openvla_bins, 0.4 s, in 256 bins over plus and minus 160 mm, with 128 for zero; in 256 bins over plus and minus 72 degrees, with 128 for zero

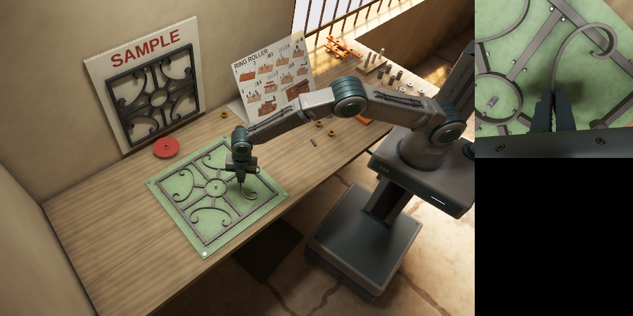R 14 81 1295, 0 61 79, 99 10 -7, 4. Base. Camera 1134, 0 -61 -79

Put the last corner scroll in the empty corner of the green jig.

121 143 132 127 128 127 0 128 128 128
